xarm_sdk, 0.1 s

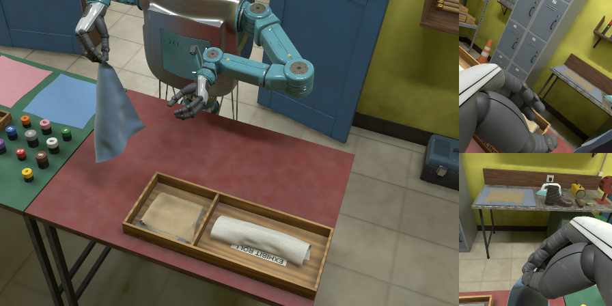R 650 -18 1228, 24 52 -82, 91 -42 0, 0, tips 16 44 123, 21 54 125, 4 54 125. L 529 130 1011, 73 -60 -31, -64 -77 0, 31, tips 15 -23 124, 21 -70 126, 4 -70 125. Base. Camera 1621 640 2025, -68 -20 -70, -34 94 6
right.set_servo_cartesian([650.1, -17.7, 1228.0, 179.8, -35.3, 65.3])
right.set_gripper_position(0)
right.move_thumb(15.7, 43.9, 122.8)
right.move_index(20.9, 54.4, 125.0)
right.move_middle(3.7, 53.8, 124.6)
left.set_servo_cartesian([529.0, 130.0, 1011.1, 179.7, -71.7, -39.2])
left.set_gripper_position(275)
left.move_thumb(15.4, -23.5, 124.4)
left.move_index(21.2, -69.5, 125.6)
left.move_middle(4.1, -69.6, 125.2)
base.move(0.0, 0.0, 0.0)

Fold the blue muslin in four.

right.set_servo_cartesian([650.1, -17.6, 1228.0, 179.8, -35.3, 65.3])
right.move_thumb(16.6, 53.8, 119.0)
right.move_index(20.8, 44.8, 121.1)
right.move_middle(4.1, 51.2, 123.3)
left.set_servo_cartesian([529.0, 129.9, 1011.2, 179.6, -71.7, -39.2])
left.set_gripper_position(273)
left.move_thumb(15.6, -23.4, 124.3)
left.move_index(21.2, -69.3, 125.6)
left.move_middle(4.2, -69.3, 125.2)
base.move(0.0, -0.2, 0.0)
